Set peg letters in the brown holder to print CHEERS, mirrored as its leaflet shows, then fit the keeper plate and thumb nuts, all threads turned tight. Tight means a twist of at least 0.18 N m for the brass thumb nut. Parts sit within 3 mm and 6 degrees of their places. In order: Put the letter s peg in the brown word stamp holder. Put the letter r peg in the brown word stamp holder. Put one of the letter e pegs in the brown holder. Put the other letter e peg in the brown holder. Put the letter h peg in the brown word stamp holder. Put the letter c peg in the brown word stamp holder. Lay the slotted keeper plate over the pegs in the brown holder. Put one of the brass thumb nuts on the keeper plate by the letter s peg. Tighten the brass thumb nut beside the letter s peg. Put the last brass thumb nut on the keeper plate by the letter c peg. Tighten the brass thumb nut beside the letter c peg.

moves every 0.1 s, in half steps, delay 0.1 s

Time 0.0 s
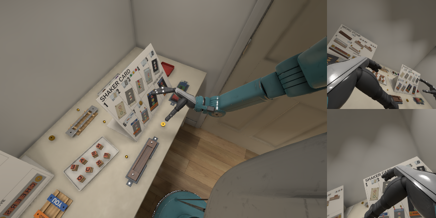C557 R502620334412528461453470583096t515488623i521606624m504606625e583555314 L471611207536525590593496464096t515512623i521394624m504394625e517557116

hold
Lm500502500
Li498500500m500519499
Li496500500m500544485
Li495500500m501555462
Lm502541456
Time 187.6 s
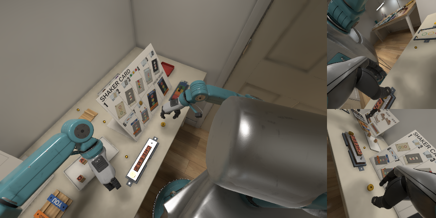C557 R512664345499600501400499496023t515521624i515573626m506544575e605637347 L458645272500600494431504572034t515478624i524429625m506429625e417591231

R496526499 L500500500
R498516500
R498508498
R500504498
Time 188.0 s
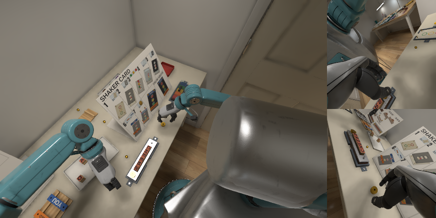C557 R510669343500600500400500494023t515520624i515573626m506544575e603639346 L458645272500600494431504572034t515478624i524429625m506429625e417591231

hold
hold
hold
R492506501500498500500
R484514501
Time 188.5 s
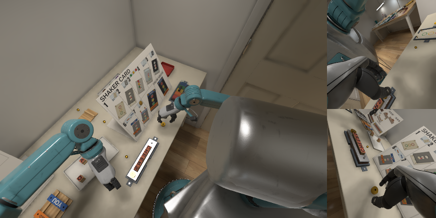C557 R510670343500600500400500495023t515520624i515573626m506544575e603640346 L458646272500600494431504572034t515478624i524429625m506429625e417591231

R484520499500498500500
R488524500
R494526499
R498524500t500503500i500497500
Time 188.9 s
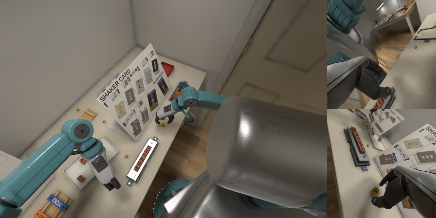C557 R507673343500600500400500493023t515520624i515573626m506544575e601641345 L458646272500600494431504572034t515478624i524429625m506429625e417591231

R500516500t500505500i500494500
R500510500t500505500
Rt500504500i500494500
Rt500504500i500494500
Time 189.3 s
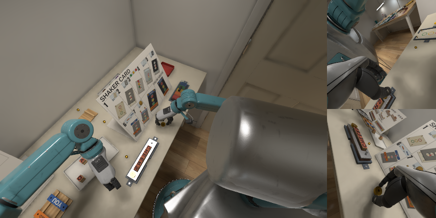C557 R507677343500600500400500493016t515524624i515568626m506544574e601642344 L458645272500600494431504572034t515478624i524429625m506429625e417591231

Rt500504500i500494500
Rt500504500i500494500
Rt500501500i500497499
Rt500505499i501493498m500500498
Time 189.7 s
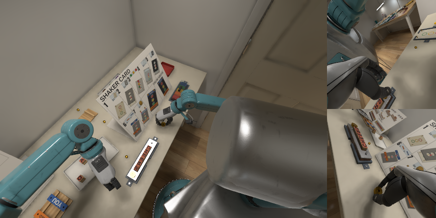C557 R506677343500600500400500493011t515528625i515564626m506544574e601642344 L458645272500600494431504572034t515478624i524429625m506429625e417591231

Rt501509497i502490496m500500497
Rt501511497i502490497m500500497
Rt501512497i502489497m500500497
R500484500i501490497m500500497
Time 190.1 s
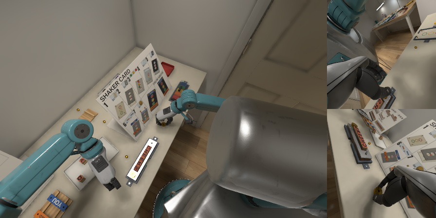C557 R507677343500600500400500493010t515528624i516562625m506544572e601642344 L458645272500600494431504572034t515478624i524429625m506429625e417591231

R500454500m500500497
R495422493500502502500m500500497
R488404478501506506500
R471416450503516508500m500500497
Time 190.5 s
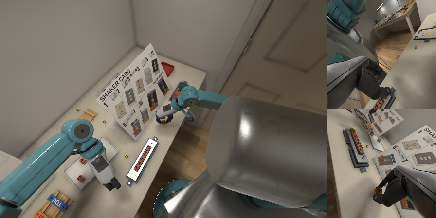C557 R506669343499600500400499494010t515528624i515562625m506544568e599640346 L458645272500600494431504572034t515478624i524429625m506429625e417591231

R450452417504530510500
R437488399501536504500m500500497
R439510401495534495500
R453522427494526491500m500501498
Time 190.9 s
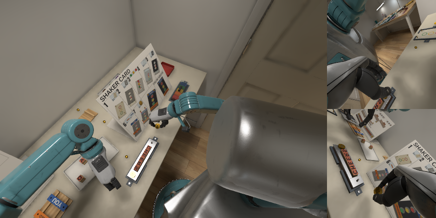C557 R497657328495600503401494512010t515528624i515562625m507544565e586643344 L458645272500600494431504572034t515478624i524429625m506429625e417591231

R475534460497514492500
R491534485
R497526494498502500500
R498514498
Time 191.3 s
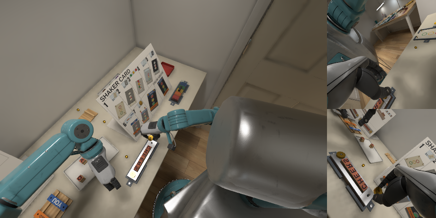C557 R491663317500600500403500524010t515528624i515562625m507545564e575647337 L458645272500600494431504572034t515478624i524429625m506429625e417591231

R498508498
hold
hold
hold
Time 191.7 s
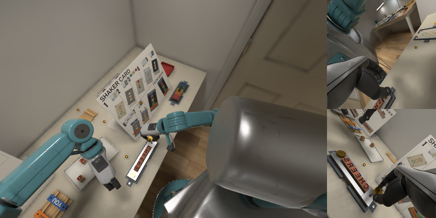C557 R490665317500600500403500525010t515528624i515562625m507545564e575648336 L458645272500600494431504572034t515478624i524429625m506429625e417591231

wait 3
R502500498
R505502495500500498500
R507504493
R507504491
R507504491
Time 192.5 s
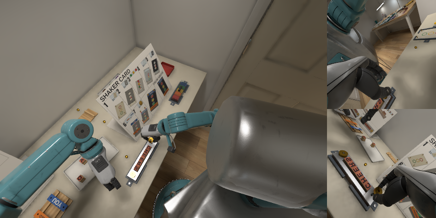C557 R491666316500600500403500525010t515528624i515562625m507545564e576648336 L458645272500600494431504572034t515478624i524429625m506429625e417591231

R505504495500500498500
R504506497
R502506500
R500508500
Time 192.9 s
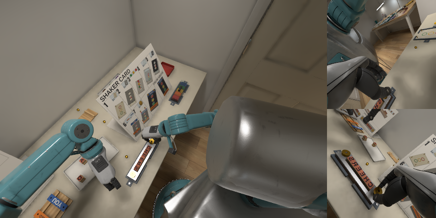C557 R492667315501600499403501525010t515528624i515562625m507545564e576649336 L458646272500600494431504572034t515478624i524429625m506429625e417591231

R500508500
R500508500
R500508500
R500506500
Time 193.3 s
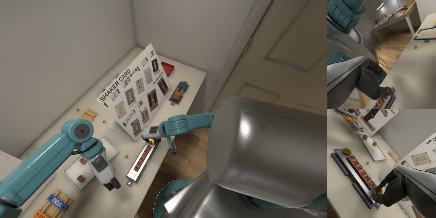C557 R492669315501600499403501525010t515528624i515562625m507545564e577649335 L458646272500600494431504572034t515478624i524429625m506429625e417591231

R500506500
R500506500
hold
hold
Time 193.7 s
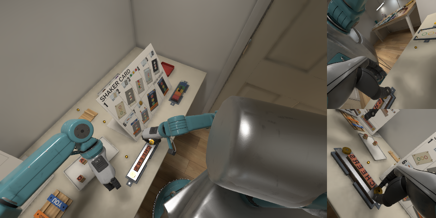C557 R492670315501600499403501525010t515528624i515562625m507545564e577650335 L458645272500600494431504572034t515478624i524429625m506429625e417591231

Rt501507498i501493498
R500500500t500502500i500498500
R502500502500500502500t500499500i500501500
R504498501t500498500i500501500
Rt500498500i500502500
Rt500497500i500502500
Rt500499500i500501499
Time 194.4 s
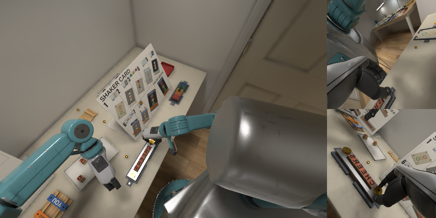C557 R493670315500600500403500525014t515526624i515565626m507545564e578650335 L458646272500600494431504572034t515478624i524429625m506429625e417591231

hold
hold
R500500500t500505500i500496500m500499511
Ri500497500
Rt500505500i500496500
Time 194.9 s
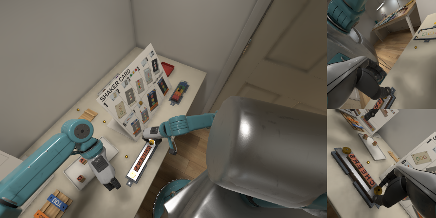C557 R493670315500600500403500525014t515526624i515566625m507544566e578650335 L458645272500600494431504572034t515478624i524429625m506429625e417591231

Rt501500500i500499500
Rt501503499i501496499m499500500
Rt501507498i502492498m500500497
Ri501492498
Rt500507498m500500497
Rm500500497
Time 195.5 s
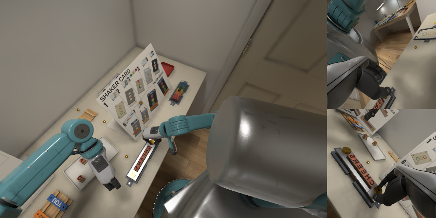C557 R493670315500600500403500525009t515530624i516564625m507544572e578650335 L458646272500600494431504572034t515478624i524429625m506429625e417591231

Rm500500497
Ri501492498m500500497
hold
Rm500500497
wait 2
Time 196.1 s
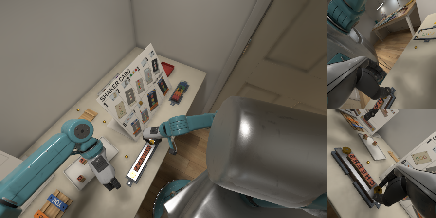C557 R493670315500600500403500525009t515530624i515564625m507544567e578650335 L458645272500600494431504572034t515478624i524429625m506429625e417591231

Rm500500497
hold
hold
hold
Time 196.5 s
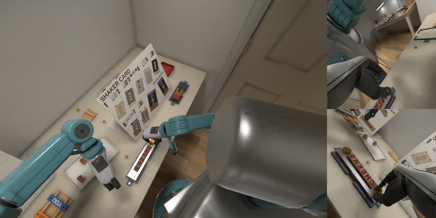C557 R493670315500600500403500525009t515530624i515564625m507544563e578650335 L458645272500600494431504572034t515478624i524429625m506429625e417591231

hold
Rt501503499i501497499m500500501
Rt500496500i500504500m500500502
Rt498495500i501505500m500500503
Rt493497500i506503500m500500503
Rt488502500i512498500m500500503
Rt486506500i514494500
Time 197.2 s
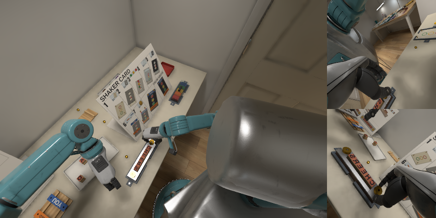C557 R493670315500600500403500525015t513526624i517568625m507544566e578650335 L458645272500600494431504572034t515478624i524429625m506429625e417591231

Rt490508500i509492500m500500502
Rt497509500i502492499
R500500498500498500500t504510499i496490498
R502500498t508510499i494488497m500500501
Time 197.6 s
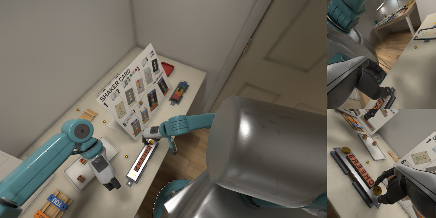C557 R492669315500600500403500525005t499533624i531563626m507544569e578650335 L458646272500600494431504572034t515478624i524429625m506429625e417591231

Rt508505500i495493499
Rt508504500i496494498
Rt508503499i495494497
Rt509503499i495494497
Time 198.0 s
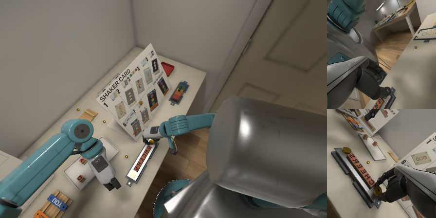C557 R493669315500600500403500524001t502536624i527560626m507544569e578650335 L458646272500600494431504572034t515478624i524429625m506429625e417591231

Rt510504498i494494497m500500501
Rt511505498i494493497
Rt511506498i494493497
Rt510507498i495492498
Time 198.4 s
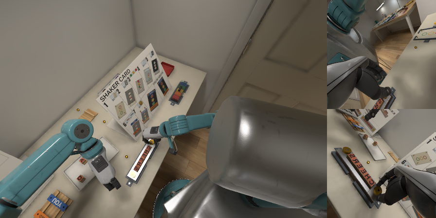C557 R493670315500600500403500524006t507532624i521563625m507544570e578650335 L458646272500600494431504572034t515478624i524429625m506429625e417591231

Rt509508498
R500500498t504498500i498501500
Rt502495500i499504500
Rt501495500i500504500
